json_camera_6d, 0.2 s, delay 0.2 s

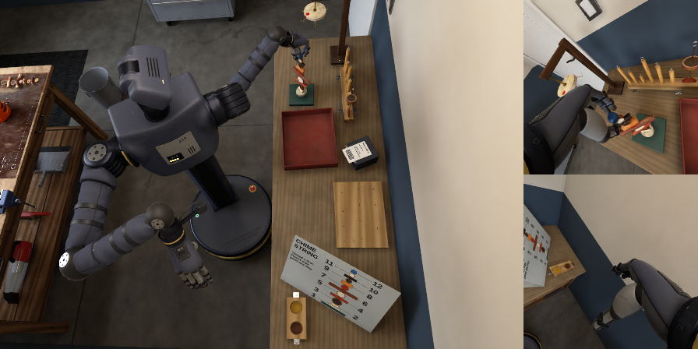R -179 259 1072, 11 38 92, 43 81 -39, 96, tips 15 -12 123, 21 106 124, 4 106 125, -13 107 122, -28 104 102. L 176 -538 1651, 11 38 92, -77 61 -16, 27, tips 16 -26 124, 23 -68 126, 6 -68 125, -10 -40 66, -21 -39 59. Camera 2424, -12 -38 -92
{"right": {"position": [-0.179, 0.259, 1.072], "rotation": [0.897, -0.436, 0.069, 0.427, 0.815, -0.393], "gripper": 0.096, "thumb": [0.015, -0.012, 0.123], "index": [0.021, 0.106, 0.124], "middle": [0.004, 0.106, 0.125], "ring": [-0.013, 0.107, 0.122], "little": [-0.028, 0.104, 0.102]}, "left": {"position": [0.176, -0.538, 1.651], "rotation": [0.624, 0.690, -0.367, -0.773, 0.613, -0.161], "gripper": 0.027, "thumb": [0.016, -0.026, 0.124], "index": [0.023, -0.068, 0.126], "middle": [0.006, -0.068, 0.125], "ring": [-0.010, -0.040, 0.066], "little": [-0.021, -0.039, 0.059]}}

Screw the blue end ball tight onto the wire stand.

{"right": {"position": [-0.179, 0.259, 1.072], "rotation": [0.897, -0.436, 0.069, 0.427, 0.815, -0.392], "gripper": 0.096, "thumb": [0.015, -0.012, 0.123], "index": [0.021, 0.106, 0.124], "middle": [0.004, 0.106, 0.125], "ring": [-0.013, 0.107, 0.122], "little": [-0.028, 0.104, 0.102]}, "left": {"position": [0.176, -0.537, 1.651], "rotation": [0.988, 0.056, -0.146, -0.108, 0.920, -0.376], "gripper": 0.025, "thumb": [0.015, -0.028, 0.124], "index": [0.023, -0.065, 0.126], "middle": [0.006, -0.066, 0.125], "ring": [-0.010, -0.040, 0.066], "little": [-0.021, -0.039, 0.059]}}
